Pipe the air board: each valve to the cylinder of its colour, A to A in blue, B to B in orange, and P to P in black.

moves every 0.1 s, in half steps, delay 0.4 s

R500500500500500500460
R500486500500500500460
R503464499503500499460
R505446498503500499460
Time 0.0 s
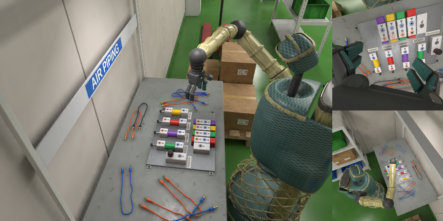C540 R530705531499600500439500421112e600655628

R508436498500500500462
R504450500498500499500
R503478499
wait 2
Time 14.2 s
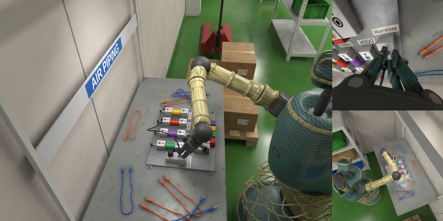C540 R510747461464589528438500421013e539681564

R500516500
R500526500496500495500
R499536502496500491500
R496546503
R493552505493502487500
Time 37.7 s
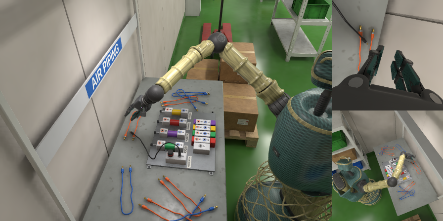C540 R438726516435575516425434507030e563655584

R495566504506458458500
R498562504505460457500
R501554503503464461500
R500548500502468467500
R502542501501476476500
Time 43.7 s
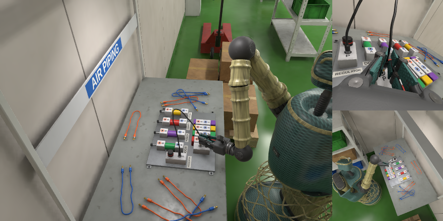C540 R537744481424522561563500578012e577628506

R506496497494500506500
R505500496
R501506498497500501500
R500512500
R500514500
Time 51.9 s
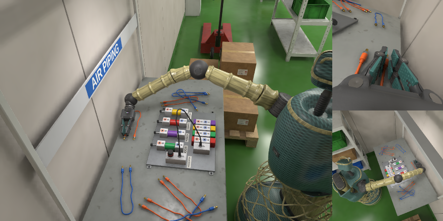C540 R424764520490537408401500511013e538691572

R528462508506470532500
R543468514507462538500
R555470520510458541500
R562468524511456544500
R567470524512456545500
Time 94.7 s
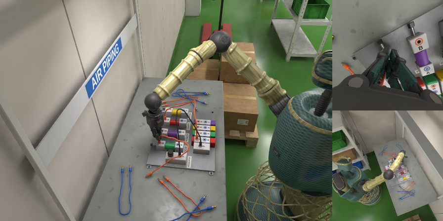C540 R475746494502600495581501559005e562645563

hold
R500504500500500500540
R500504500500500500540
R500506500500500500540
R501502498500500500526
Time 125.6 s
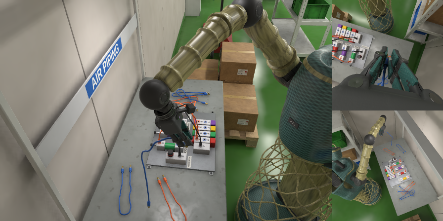C540 R507656399536593510489515402013e566577479

hold
hold
hold
hold
hold
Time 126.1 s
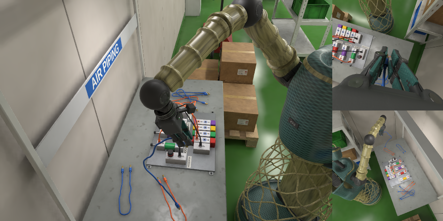C540 R507656399537593510489515402013e566577479

hold
hold
hold
hold
hold
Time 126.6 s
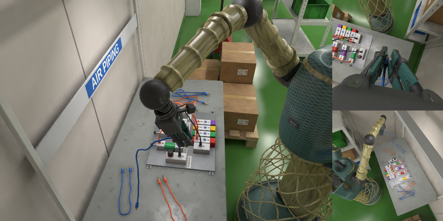C540 R507656399537593510489515402013e566577479

hold
hold
hold
hold
hold
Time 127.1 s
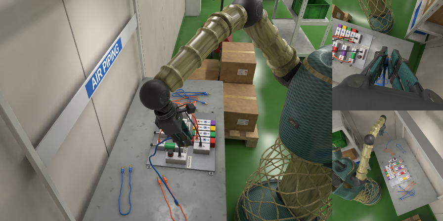C540 R507656399537593510489515402013e566577479

hold
hold
hold
hold
hold
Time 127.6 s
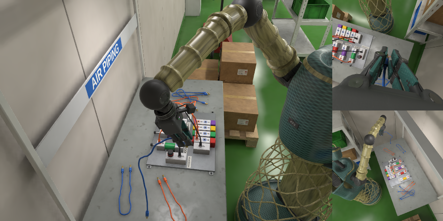C540 R507656399537593510489515402013e566577479

hold
hold
hold
hold
hold
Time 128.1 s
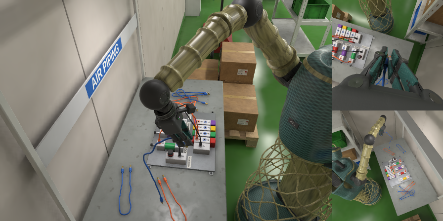C540 R507656399537593510489515402013e566577479

hold
hold
hold
hold
hold
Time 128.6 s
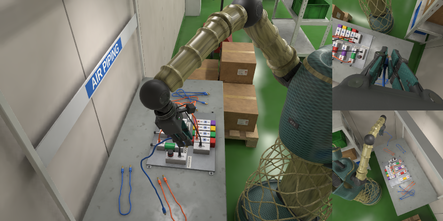C540 R507656399537593510489515402013e566577479

hold
hold
hold
hold
hold
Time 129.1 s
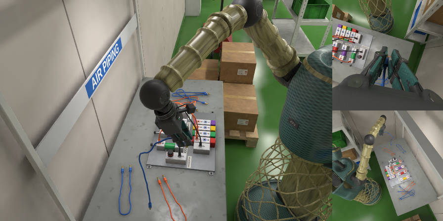C540 R507656399536593510489515402013e566577479

hold
hold
hold
hold
hold
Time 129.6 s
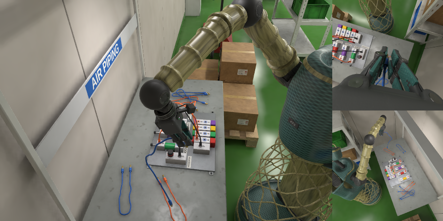C540 R507656399537593510489515402013e566577479

hold
hold
hold
hold
hold
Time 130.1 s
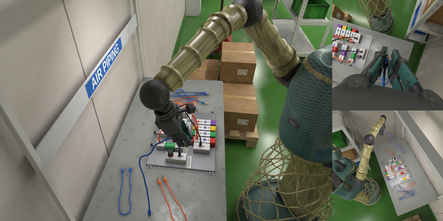C540 R507656399537593510489515402013e566577479

hold
hold
hold
hold
hold
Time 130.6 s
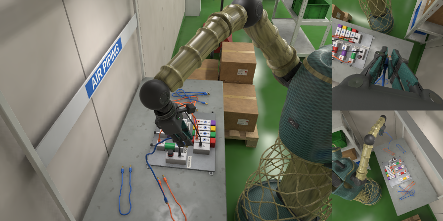C540 R507656399537593510489515402013e566577479

hold
hold
hold
hold
hold
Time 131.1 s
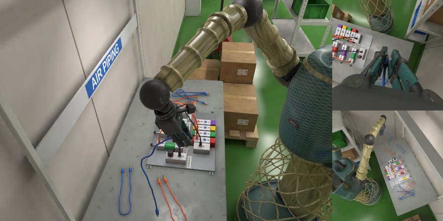C540 R507656399537593510489515402013e566577479

hold
hold
hold
hold
hold
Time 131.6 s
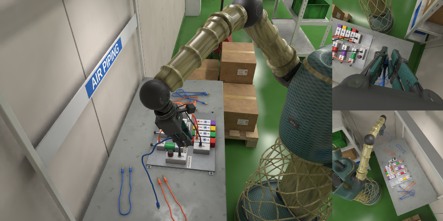C540 R507656399537593510489515402013e566577479

hold
hold
hold
hold
hold
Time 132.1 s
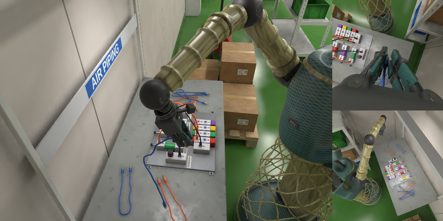C540 R507656399537593510489515402013e566577479

hold
hold
hold
hold
hold
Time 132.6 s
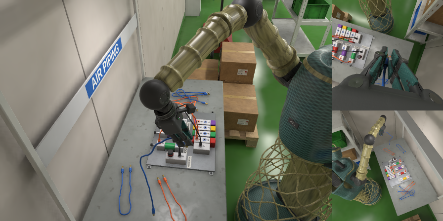C540 R507656399536593510489515402013e566577479

hold
hold
hold
hold
hold
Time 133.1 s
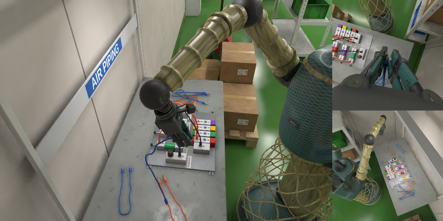C540 R507656399537593510489515402013e566577479

hold
hold
hold
hold
hold
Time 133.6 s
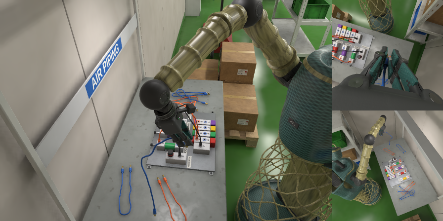C540 R507656399537593510489515402013e566577479

hold
hold
R493518505504506502500e495504502
R485536512507514504500e492508498
R472540523512524507500e498508492
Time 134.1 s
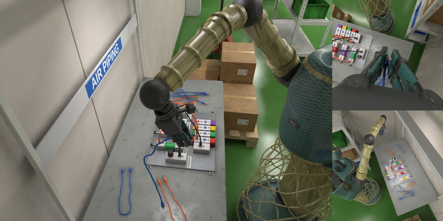C540 R507656399537593510489515402013e566577479

R462534534519532512500e501506485
R453540541524542515500
R446552546527548514500
R442564549527550514500
R439572551526552516500
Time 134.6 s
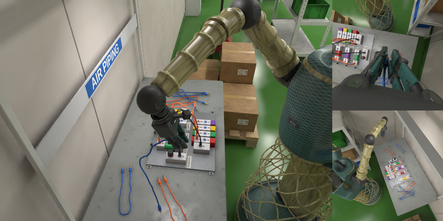C540 R501664404534593513471524407013e565579477

R441576552526552516500
R445578552526550516500
R447582553526548516500
R448586556526548516500e469552477
R453588559524550515500
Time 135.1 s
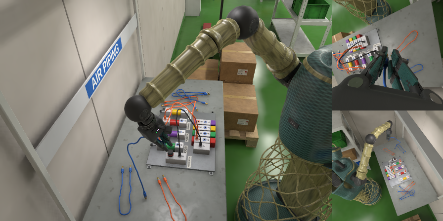C540 R485682418531593520429536440013e561587469

R459590564521550516500
R472588569520548517500
R488586575520548517500
R508580583518548517500
R527572589518544517500
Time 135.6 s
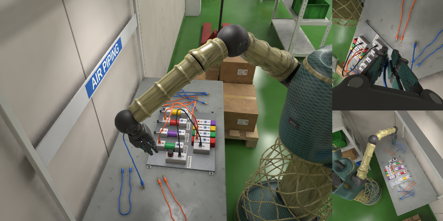C540 R473703432530592526408535484013e554598464

R552560591516540517500
R569550588514536516500e529466493
R578540587512532515500e522454518
R582536584509530514500e520456522
R578540575507526513500e520472504
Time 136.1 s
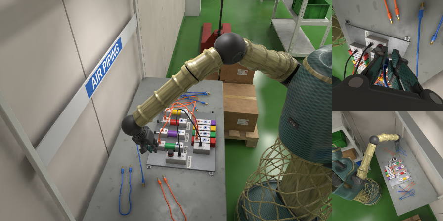C540 R476727457528591529408517535013e554603461

R566544560507522513500e517490489
R544546537507514508500e503508486
R521544520503506504500e490520490
R507528508502502501500e489516494
R502510501e496506498
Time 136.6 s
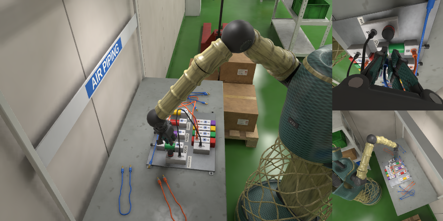C540 R495738477524593529419503558013e558594463

R501498498e501500498
Re501500498
hold
hold
hold
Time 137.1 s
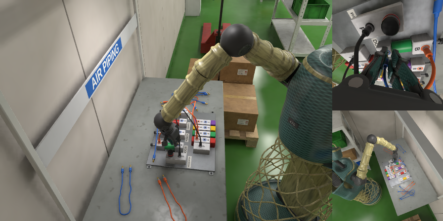C540 R499746482523592530422499562013e558596461

hold
hold
R500504500
R500510500
R500512500
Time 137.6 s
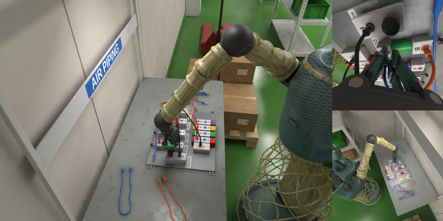C540 R499746482523592530422499562013e558596461

R503514499
R503516499497500501500
R502518501
R502524501496500503500
R504530502496500503500
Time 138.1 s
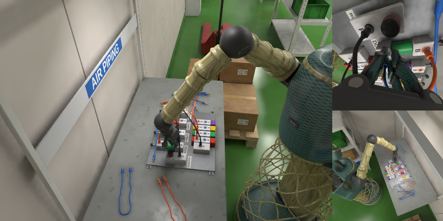C540 R499748481523592530422499562013e557598461

R504532502495500504500
R504530502
R504532502494500503500
R502530501
R502518501497500501500
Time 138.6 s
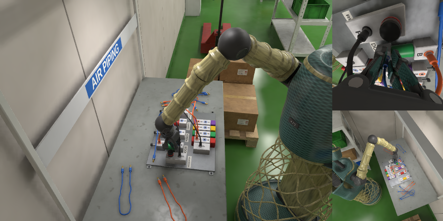C540 R499752482522593529422499562013e555600461

R501504498501500498500
R501498498504502497500
R501494498
hold
hold
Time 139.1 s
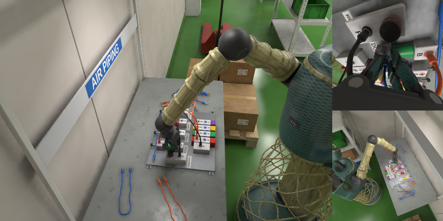C540 R499752482522593530422499562013e555600461

R501492498501500498537
hold
hold
hold
R499502502
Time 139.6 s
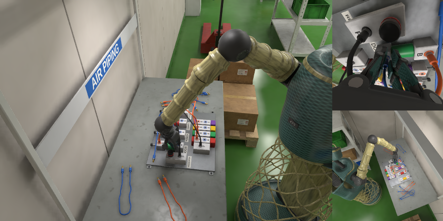C540 R499752482523593530422499562013e556600460

hold
R497488494500498500500
R491466484499496502500
R483440473498490504480e529466502
R479422462498480504500e541454499
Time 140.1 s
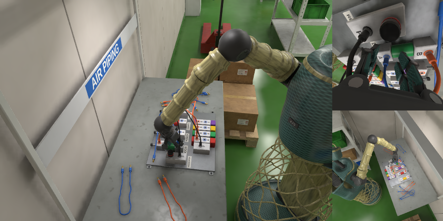C540 R499751481524592531422499562050e556600459

R481410454497472505500e544440514
R483404446496466507500e547430527
R485404435494462508500e552436521
R486408427492460507500e551442518
R491416418490460506500e534446543
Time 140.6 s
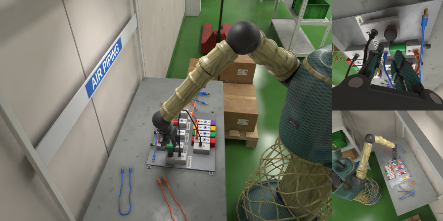C540 R495736474517593532415498553030e562593459

R493424410487460502500e520454551
R494426409485462499500e515464544
R496424410484466496500
R498426418483472493500
R500436432484476492500
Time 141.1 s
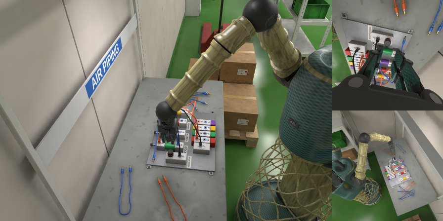C540 R492711454499596528402494519030e575576467

R500458457488484493500
R499484484493494496500
R500498496
hold
hold
